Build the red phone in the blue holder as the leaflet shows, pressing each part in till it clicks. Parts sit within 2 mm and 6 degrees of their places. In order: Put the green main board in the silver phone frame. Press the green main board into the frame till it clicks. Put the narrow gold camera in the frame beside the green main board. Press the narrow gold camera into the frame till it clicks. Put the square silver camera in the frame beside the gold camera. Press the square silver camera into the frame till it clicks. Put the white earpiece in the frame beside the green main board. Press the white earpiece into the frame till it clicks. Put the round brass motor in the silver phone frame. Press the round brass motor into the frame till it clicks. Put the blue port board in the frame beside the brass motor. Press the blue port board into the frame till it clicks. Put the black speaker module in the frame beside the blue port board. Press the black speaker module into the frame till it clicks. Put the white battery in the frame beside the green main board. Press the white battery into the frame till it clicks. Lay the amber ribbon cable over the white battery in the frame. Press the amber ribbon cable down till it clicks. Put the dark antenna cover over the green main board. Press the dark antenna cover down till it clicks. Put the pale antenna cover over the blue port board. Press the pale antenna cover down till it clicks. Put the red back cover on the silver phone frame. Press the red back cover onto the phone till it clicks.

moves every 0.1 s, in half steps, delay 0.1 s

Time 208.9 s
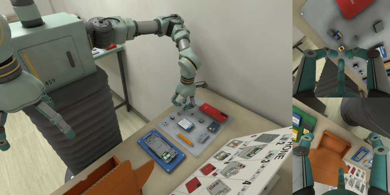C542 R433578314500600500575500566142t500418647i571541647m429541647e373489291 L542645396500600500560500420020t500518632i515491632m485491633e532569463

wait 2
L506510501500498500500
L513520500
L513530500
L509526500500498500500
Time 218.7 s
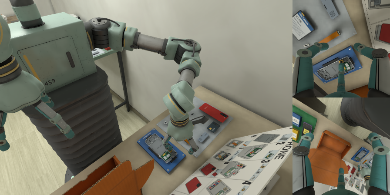C542 R433578314500600500575500566142t500418647i571541647m429541647e373489292 L530642339514599503566493425071t500543645i537478645m462478646e539577405

L471484562499496506500t500488488i489506488m511506487
L464488583498494508500t500489491i491505492m509505491
L455494599498492512500i491505497m509505496
L454498605498490512500t500496498i494503499m508505499
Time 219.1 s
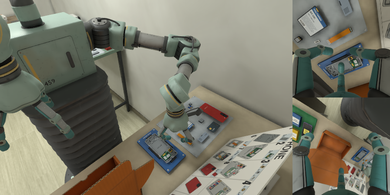C542 R433578314500600500575500566142t500418647i571541647m429541647e373489292 L526640348510599502568495427043t500530634i525485633m474485633e540577412

L451508606498490512500t500497499i495503499m505503499
L455516599498492512500t500495500i495503500m505503500
L461524584496492511500t500494500
L470526563497494510500t500496498i497502498m504502498
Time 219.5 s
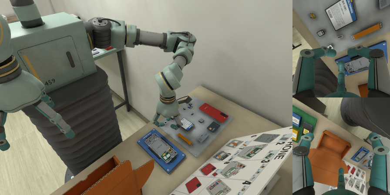C542 R433578314500600500575500566142t500418647i571541647m429541647e373489292 L518643367503600501572499431027t500523633i518490633m482490633e540579433

L482518538t500487493i485509489m515509489
Lt500500499i498501499m502501499
Lt500493497i490506494m510506494
L497498501t500503504i507496506m492496506
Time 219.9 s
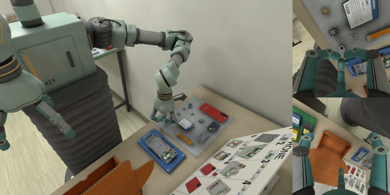C542 R433578314500600500575500566142t500418647i571541647m429541647e374489292 L516645372500600500573500432010t500517629i510494628m490495628e539580438

Lt500502503
Li508495505m492495505
L501504503
L511516504
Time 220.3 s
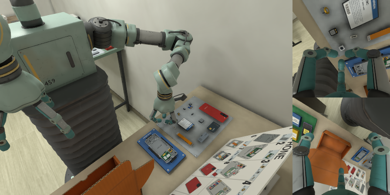C542 R433578314500600500575500566142t500418647i571541647m429541647e374489292 L516645372500600500573500432021t500519632i516491633m484491632e539580438

L515526506
L511528504
L505522503
L500512500
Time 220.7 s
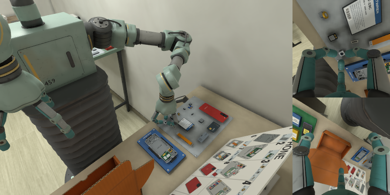C542 R433578314500600500575500566142t500418647i571541647m429541647e374489292 L518650373500600500573500432022t500519632i517490633m483490633e538582439

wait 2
L497498501
hold
Lt500495500i496502500m504502500
Lt500494500i495503500
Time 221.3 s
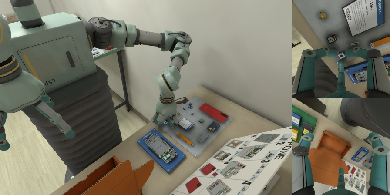C542 R433578314500600500575500566142t500418647i571541647m429541647e374489292 L518651373500600500573500432021t500518632i516491633m484491633e538582439

Lm505503500
Lt500496500i495503500m505503500
Lt500500499i499501499m501501499
Lt500499498i496502496m503502496
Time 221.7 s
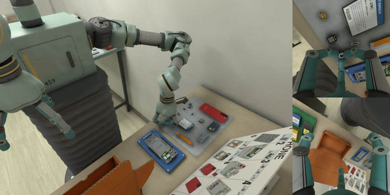C542 R433578314500600500575500566142t500418647i571541647m429541647e374489292 L518651373500600500573500432013t500514633i512493634m487493634e538582439

Lt500498498i495503496m504502496
Li496502498
Lt500499499i498501499m503501499
Lt500498499i497501498
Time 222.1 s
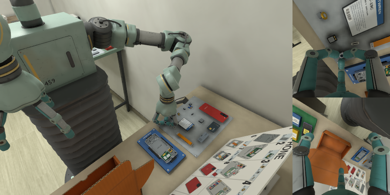C542 R433578314500600500575500566142t500418647i571541647m429541647e374489292 L518651373500600500573500432012t500514632i512493632m487493632e538582439

hold
Li496502498m504502498
hold
L496490498
L498476492
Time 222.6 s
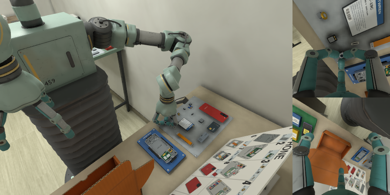C542 R433578314500600500575500566142t500418647i571541647m429541647e374489292 L518650373500600500573500432012t500514632i512494632m487493632e538582439

L501462473i497501498m503501498
L504454443500504500500i498501499
L509460409500508500500
L511474380500510500500
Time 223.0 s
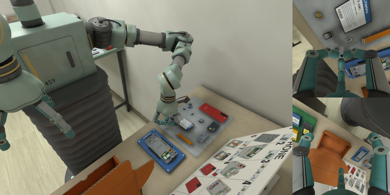C542 R433578314500600500575500566142t500418647i571541647m429541647e374489292 L519645365500600500572500431012t500514632i512493632m488493632e539580432

L514488366501510498500
L513500359501510498500
L513510372501510498500
L509520396498510499500i497501498
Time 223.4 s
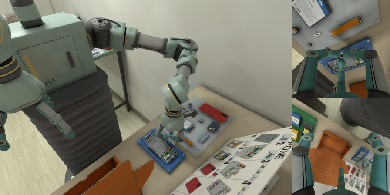C542 R433578314500600500575500566142t500418647i571541647m429541647e374489292 L521644343500600501568501427012t500514632i512493633m488493632e539581410

L507522429m503502498
L502514462i496502498
hold
Lm504502498
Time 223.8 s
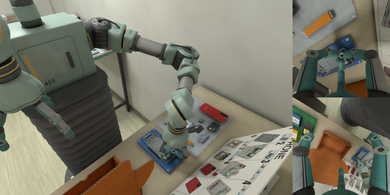C542 R433578314500600500575500566142t500418647i571541647m429541647e373489292 L522647333500600500566500425012t500514632i512493633m487493632e538583402

hold
L497498501500500500500
Li497501498m503502498
L497502501500502500500
L497506501500504500500
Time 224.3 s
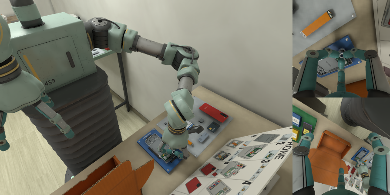C542 R433578314500600500575500566142t500418647i571541647m429541647e373489292 L522647333500600500566500425012t500514632i512493633m487493632e537583402

L499508502
L499508502
hold
hold
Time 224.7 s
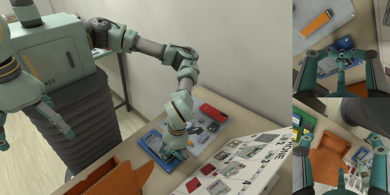C542 R433578314500600500575500566142t500418647i571541647m429541647e373489292 L522649333500600500565500424012t500514632i512493633m487493632e537584402

Li497502498
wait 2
Lt500499499i498501499m502501499
Lt500499500i499500500m501500500
Lt500502500i501499500m499499500
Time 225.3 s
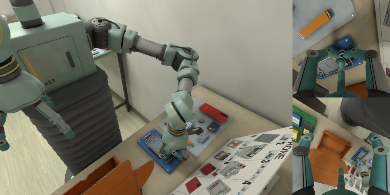C542 R433578314500600500575500566142t500418647i571541647m429541647e373489292 L522649333500600500565500424012t500514632i512494632m487493632e537584402

Lt500503500i503498500m497498500
Lt500504500i504498500m496498500
hold
Li503499500
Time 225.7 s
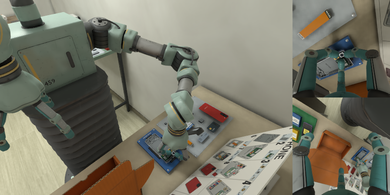C542 R433578314500600500575500566142t500418647i571541647m429541647e373489292 L522649333500600500565500424018t500517632i514492632m485492633e537584402

hold
hold
Li500500501
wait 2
L497488501t500508500i508495500m493496500
L497478501501500498500t500515503i518489504m486491504
L497466501500500496500t500517509i524485514m480488514
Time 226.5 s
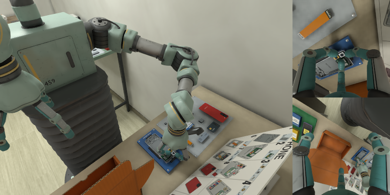C542 R433578314500600500575500566142t500418647i571541647m429541647e373489292 L522649333500600500565500424030t500523632i520489633m480489633e537583402

L499462502502500492500t500518513i517490513m484490513
L506464501500500491500i508495508
L516470504501500489500m497498502
L531480506502500488500i499501500
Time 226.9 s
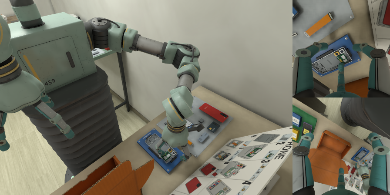C542 R433578314500600500575500566142t500418647i571541647m429541647e373489292 L523643333504600501564498424073t500543646i540477646m462478646e538579401

L544490508503500486500
L548496508503500486500t500501500
L544498508502500488500
L528498506
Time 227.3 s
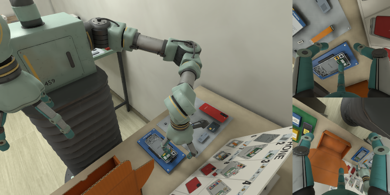C542 R433578314500600500575500566142t500418647i571541647m429541647e373489292 L530642334511599502564494424073t500544646i539478646m461478647e539577402

hold
hold
hold
hold
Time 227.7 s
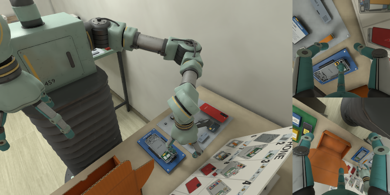C542 R433578314500600500575500566142t500418647i571541647m429541647e373489292 L533642335514599502564493424074t500544646i539478646m461478647e539576402

L497504501
L499512502
L499520502
L501522503
L501526503
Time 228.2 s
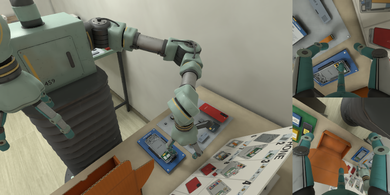C542 R433578314500600500575500566142t500418647i571541647m429541647e373489292 L533644335514599502564493423073t500544646i539478646m462477646e539578402

L503534504
L505538503m498500501
L507540504
L508538507m495500504
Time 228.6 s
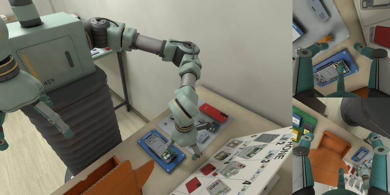C542 R432578314500600500575500566142t500418647i571541647m429541647e374489291 L533646334511599501564493423072t500544646i539478646m465477643e538579402

L507534508
L507522508m493501506
L504508509m492502507
L502490508m491502507
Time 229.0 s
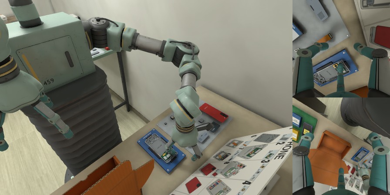C542 R432578314500600500575500566142t500418647i571541647m429541647e374489291 L533645334510599501564494423072t500545646i539478646m464476644e539579403

L499476506m491502506
L498478504m491501504
L495482502m493501502
Lm502500499
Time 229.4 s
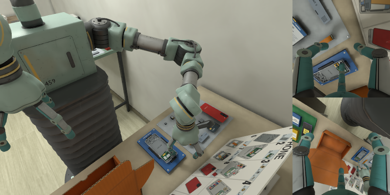C542 R434578314499600500575500566142t500418647i571541647m429541647e374489292 L534643335512599502564494423077t500545646i539478646m455478650e539577402

Lm505499497
Lm505499497
hold
L501494507m501500499
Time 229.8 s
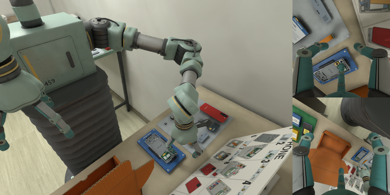C542 R433578314500600500575500566142t500418647i571541647m429541647e373489292 L533642335514599502564493424074t500545646i539478646m460478647e539576402

L502484522
L502478547501500498500
L505480574500500496500
L506486597501500494500
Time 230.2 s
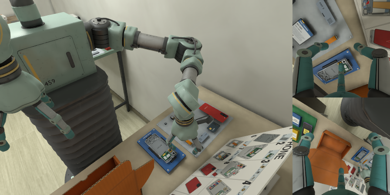C542 R433578314500600500575500566142t500418647i571541647m429541647e373489292 L534640341515599503564492423074t500545646i539478646m461478646e540574408

L508492611501500494500
L507500616503500495500
L508508614503500495500
L509514601503500495500
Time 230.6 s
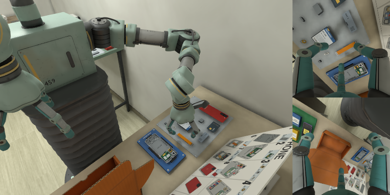C542 R433578314500600500575500566142t500418647i571541647m429541647e373489292 L536640359518598503564491423074t500545646i539478646m461478646e541573425

L506520581
L503518554500500496500
L500514530
hold
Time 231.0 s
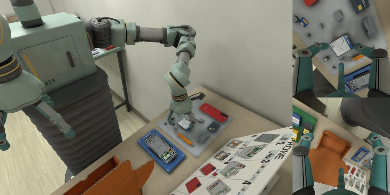C542 R433578314500600500575500566142t500418647i571541647m429541647e373489292 L537643370520598503563489423074t500545646i539478646m461478646e540573436

hold
hold
hold
L497506501
L497514501
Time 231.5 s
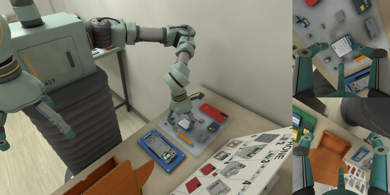C542 R433578314500600500575500566142t500418647i571541647m429541647e374489292 L537643370521598503563489423074t500545646i539478646m461478646e540574436

L497518501
L498514499
L498508499
L497502501
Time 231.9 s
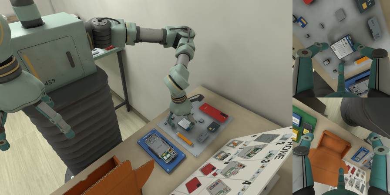C542 R433578314500600500575500566142t500418647i571541647m429541647e374489292 L537646370521598504563489423073t500545646i539478646m462478646e540575436

L494502506
L491500509
L488500514m498499501
L485500515
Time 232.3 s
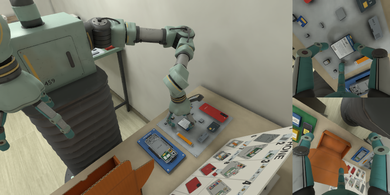C542 R433578314500600500575500566142t500418647i571541647m429541647e374489292 L537646371520598503563489423072t500545646i539478646m462480646e540575436

L484500516m498497501
L484500516
L489492512m497496501
L493486508
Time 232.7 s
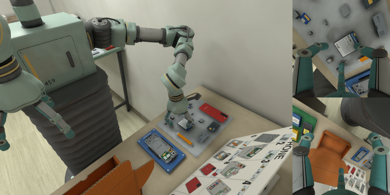C542 R433578314500600500575500566142t500418647i571541647m429541647e374489292 L534646373520598503563489423073t500545646i539478646m462479646e540575438

L496478503m497497501
L497474501m499500500
L496478500m501501500
hold
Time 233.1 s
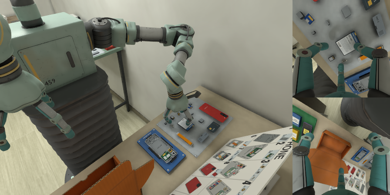C542 R433578314500600500575500566142t500418647i571541647m429541647e374489292 L534643374521598503563489423075t500545646i539478646m460476647e540574439

hold
L497496501
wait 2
L494500494501482503500t500493493i491505490m507505492
L489502487500462504500t500489490i488506487m510506488
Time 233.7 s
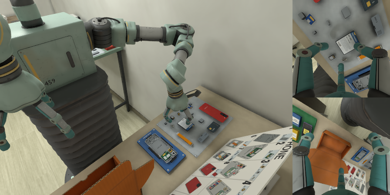C542 R433578314500600500575500566142t500418647i571541647m429541647e374489292 L534642374520598504564490424069t500542645i536479644m463478645e540573438

L486504483499438506500t500488488i490506489m510506488
L486504483496424507500t500490492i491505494m509505492
L489502487494416506500i491505498m509505497
L491502488493414508500i489506499m509505499
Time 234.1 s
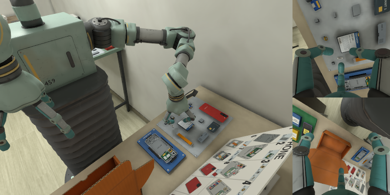C542 R433578314500600500575500566142t500418647i571541647m429541647e374489292 L532643371515599509586492449042t500529633i524486633m474485633e540575434

L491502491492412507500t500497500i491506500m511506500
L491502491493412505500t500495500i496503500m505503500
L490502490493412505500t500493500i497502500m505503500
L490502490491412504500t500498499i499500499m501501499
